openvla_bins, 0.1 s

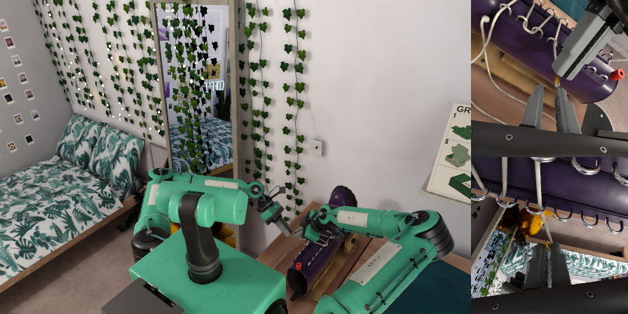R 238 295 1378, -43 46 77, -33 72 -61, 6. L 206 294 1410, 63 77 -9, -40 22 -89, 16. Base. Camera 1903, -10 -86 -51

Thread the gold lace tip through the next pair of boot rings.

127 126 128 121 135 140 0 130 128 126 134 137 127 36 128 128 128
